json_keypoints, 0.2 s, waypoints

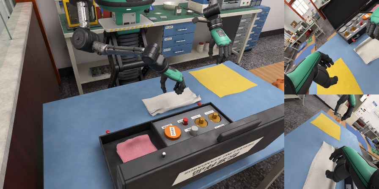R 472 21 64, -2 0 -100, 17 99 0, 36, tips 15 21 124, 21 72 125, 4 73 125, -13 73 122, -28 75 109. L 431 285 145, 2 0 -100, -100 3 -2, 39, tips 14 -20 124, 21 -75 126, 4 -74 125, -12 -74 122, -28 -76 109. Base. Camera 1025 -368 546, -72 33 -61, 41 91 1
{"right": {"points": [474.5, 20.4, 184.4, 466.9, -7.2, 64.5, 476.4, 48.4, 64.4], "thumb": [14.5, 21.4, 124.0], "index": [21.3, 72.4, 125.1], "middle": [3.8, 73.2, 125.2], "ring": [-13.0, 72.9, 121.9], "little": [-27.9, 74.8, 109.4]}, "left": {"points": [427.5, 285.2, 264.9, 400.8, 286.2, 144.2, 460.2, 284.2, 145.6], "thumb": [14.4, -19.7, 124.1], "index": [21.5, -74.5, 125.7], "middle": [3.6, -73.8, 125.4], "ring": [-12.5, -74.4, 121.7], "little": [-27.7, -76.3, 109.4]}, "base": [0.0, 0.0, 0.000]}

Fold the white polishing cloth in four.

{"right": {"points": [471.3, 22.5, 174.1, 468.7, -3.7, 53.6, 472.4, 53.5, 54.7], "thumb": [14.6, 21.2, 124.0], "index": [21.3, 73.4, 125.1], "middle": [3.8, 73.3, 125.1], "ring": [-13.0, 74.0, 121.9], "little": [-27.9, 75.0, 109.4]}, "left": {"points": [427.6, 285.2, 264.8, 400.7, 286.2, 144.1, 460.4, 284.3, 145.6], "thumb": [14.6, -19.4, 124.1], "index": [21.5, -74.6, 125.7], "middle": [3.6, -73.3, 125.4], "ring": [-12.4, -73.9, 121.7], "little": [-27.6, -76.1, 109.4]}, "base": [-0.1, 0.0, 0.000]}
